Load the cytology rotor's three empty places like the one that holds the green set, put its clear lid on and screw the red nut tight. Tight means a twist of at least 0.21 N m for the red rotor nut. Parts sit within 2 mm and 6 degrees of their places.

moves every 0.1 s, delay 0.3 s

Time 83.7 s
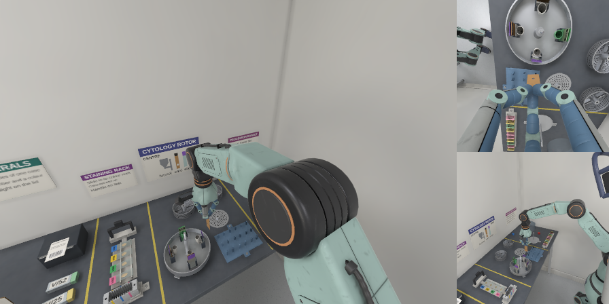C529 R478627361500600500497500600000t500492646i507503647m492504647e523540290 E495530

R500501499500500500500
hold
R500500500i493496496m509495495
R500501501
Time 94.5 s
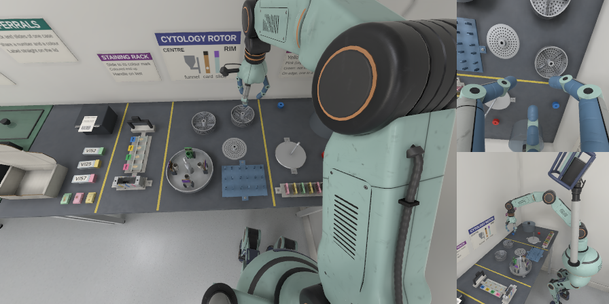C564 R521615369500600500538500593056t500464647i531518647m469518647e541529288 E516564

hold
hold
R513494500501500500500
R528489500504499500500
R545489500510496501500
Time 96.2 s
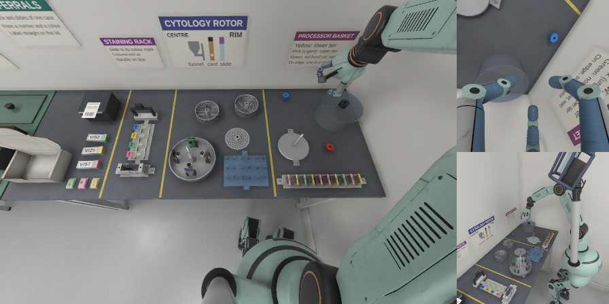C566 R595611372510593536501463593056t500464647i531518647m469518647e565516271 E517566

R536538502486495504500
R520535501492497503500
R508527501
R501514500
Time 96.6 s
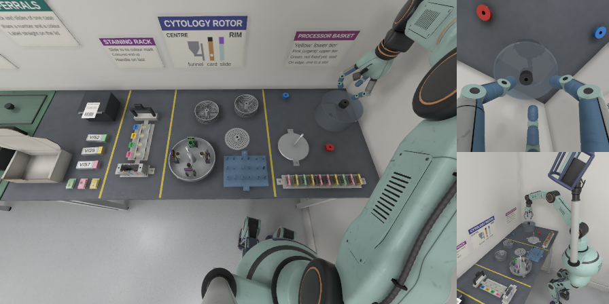C566 R618622372502600505489495599056t500464647i531518647m469518647e580538290 E517566

R500504500
hold
hold
R501510501
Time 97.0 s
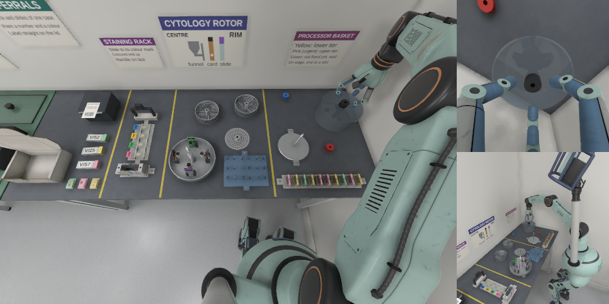C566 R622632372500600500487500599056t500464647i531518647m469518647e586549296 E517566

R502520501
R502521501
R501515501
R500509500
hold
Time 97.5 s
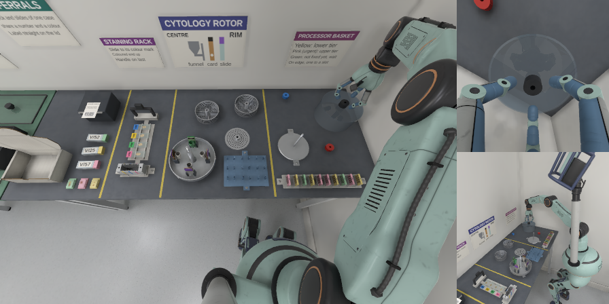C566 R623636373500600501487500599056t500464647i531518647m469518647e586551297 E517566

hold
R500500500
Rt500505500i495497500m504497500
hold
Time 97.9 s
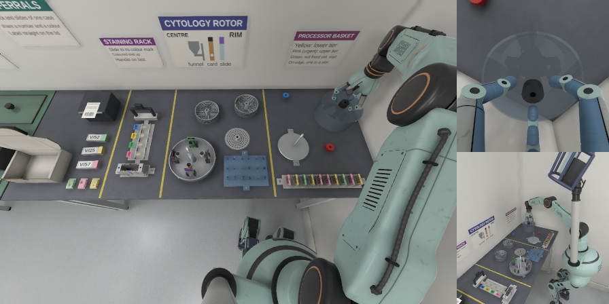C566 R623641373500600501487499599056t500464647i531518647m469518647e587553297 E517566

Rt500505500m504497500
Rt500505500i495497500m504498500
Rt500505500i495497500m504498500
Rt500505500i495497500m504498500
Rt500505500i495497500m504498500
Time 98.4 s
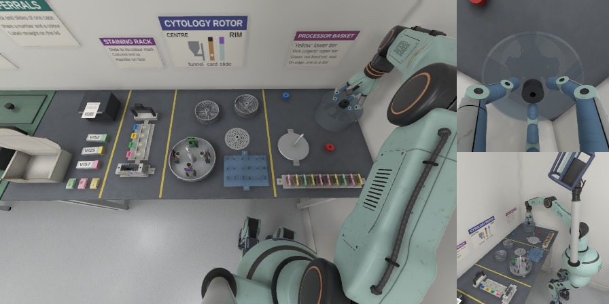C566 R623641373500600501487499599046t500469647i527515647m473515647e587553297 E517566

Rt500505500i495497500m504498500
Rt500505500i495497500m504498500
Rt500501500i495497500m504498500
Ri500500499m504497500
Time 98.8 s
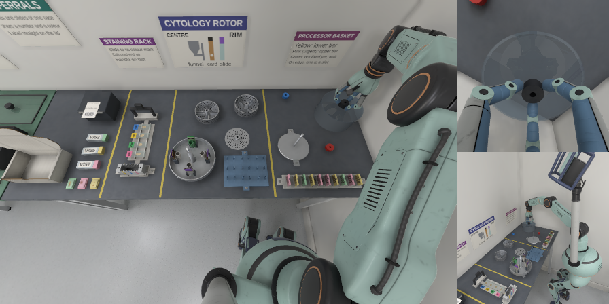C566 R623641373500600501487499599034t500476647i521512647m477513647e587553297 E517566

Rt500505498i494496497m505497498
Rt500514495i485491492m514492493
Rt500516493i481489490m517491491
R500498500i481489490
R500489500
R499477500
R493463497500498500500t500515493i479487488m518490490
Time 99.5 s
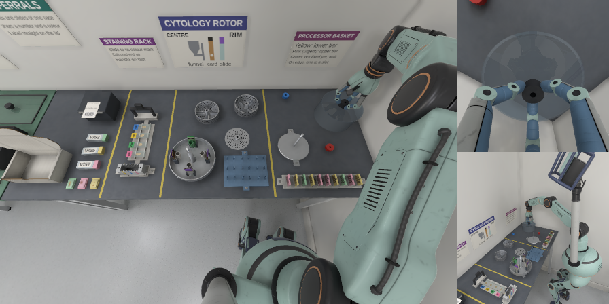C566 R623641373500600501487499599027t500479647i518511647m481511646e587553297 E517566

R485454495499495500500t500517492i477485486m521489488
R474451491499491500500t500519491i475484484m523487486
R464456487500487500500
R456462483500482500500m522488487
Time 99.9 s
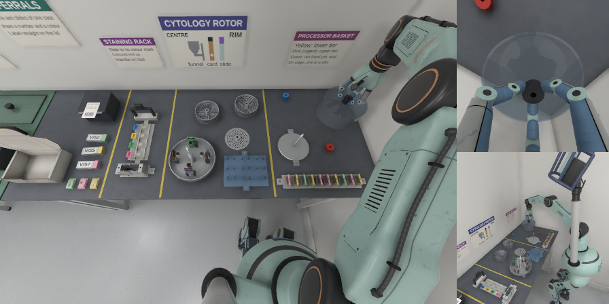C566 R622632372500600501486499599026t500479646i518511647m481511646e585549295 E517566

R450468481499478500500
R446475480499474500500
R444480480500472501500
R445484480499472501500
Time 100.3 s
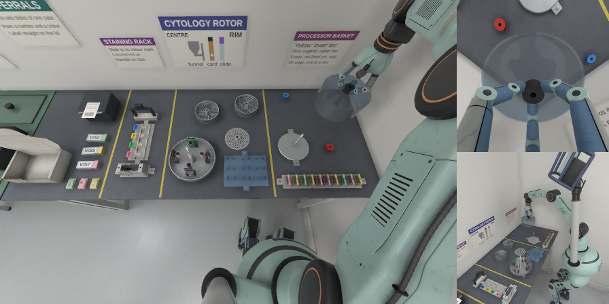C566 R607613367501600501467499594026t500479646i518511647m481510646e576532287 E517566

R445487480499471501500
R443490480499471501500
R442491479499471500500
R442493479500471500500
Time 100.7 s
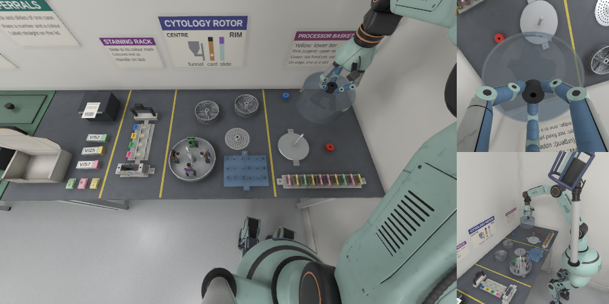C566 R583604358501600501433500574026t500479646i518511647m481510646e565519276 E517566

R442495479500471501500
R443496479499472501500
R443497480499472501500
R443498480499472501500m523489487
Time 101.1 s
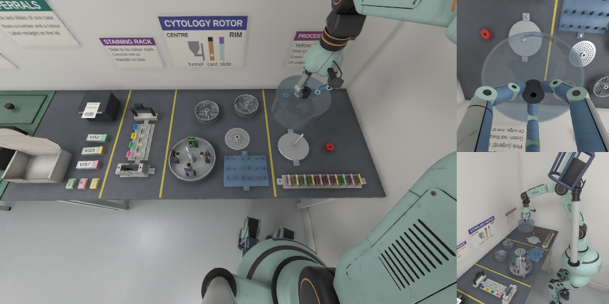C566 R558600349501600501407501538026t500479646i518511647m481510646e556511266 E517566

R442499479500471501500
R442499479500471501500
R442500479499472500500
R443502480499472500500i476484485
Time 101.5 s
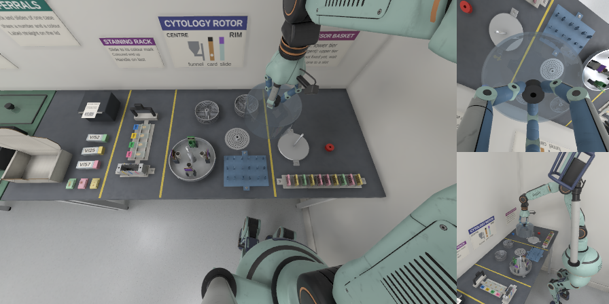C566 R533599340501600500400501496026t500479646i518511647m481511646e550508259 E517566

R442504480499472501500
R442505480500474501500
R442506480500477501500
R443509480500481501500
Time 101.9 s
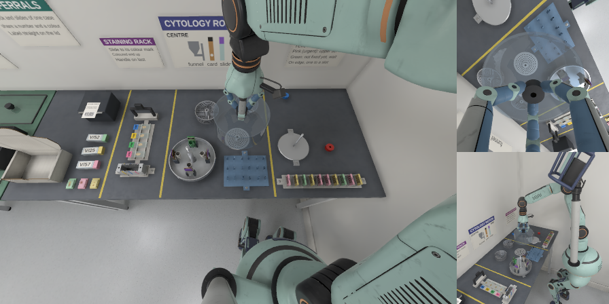C566 R507599331501600500411501454026t500480646i518511647m482511646e544507257 E517566

R445514481500485501500
R452522483499490501500
R461529486499495501500
R478533492500498501500
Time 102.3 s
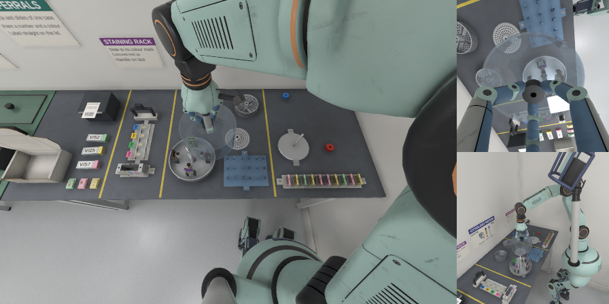C566 R485602323501600501431501428026t500479646i519511647m482511646e535509259 E517566

R494532498
R501527500
R501519501
R501509500
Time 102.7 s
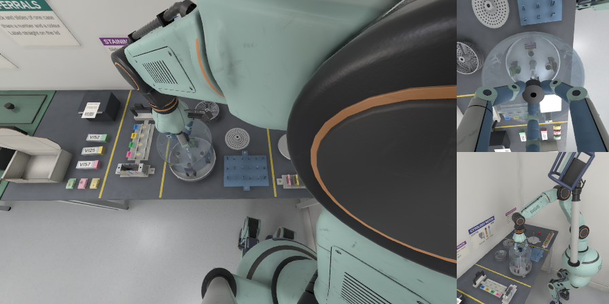C566 R466614315501600500441501419026t500479646i519511647m482511646e524514263 E517566

R500502500
hold
hold
R499500501499500499500
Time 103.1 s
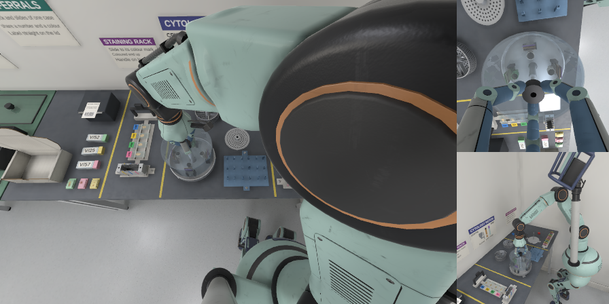C566 R465623315500600500441501419026t500479646i519511647m482511646e522516266 E517566

R498501501
R499501501499500499500
hold
R500499500
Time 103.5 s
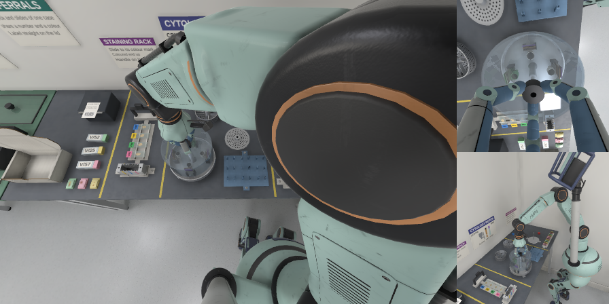C566 R465623316501600500441500419026t500479646i519511647m482511646e521517266 E517566

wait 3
R500500500
R500501500
R500502500
R500503500
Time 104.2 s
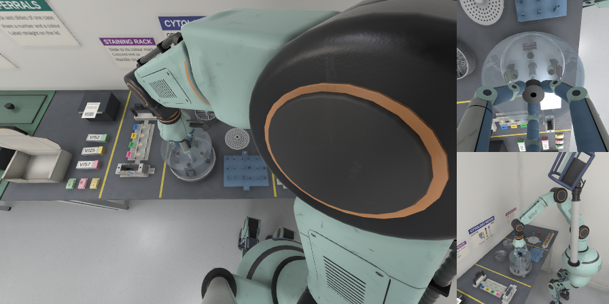C566 R465624316502600499441500419026t500479646i519511647m482511646e521518267 E517566

R500503500
R500502500
R500501500
hold
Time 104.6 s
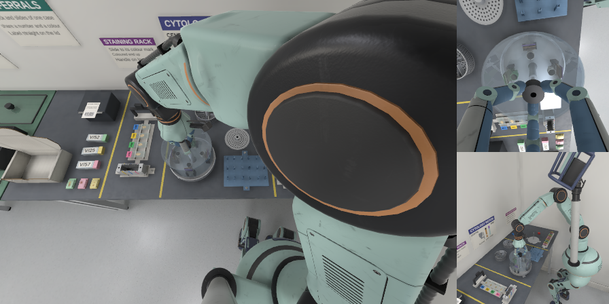C566 R465625316502600499441500419026t500479646i519511647m482511646e520518267 E517566

hold
R500506500
R500513500
R500514500
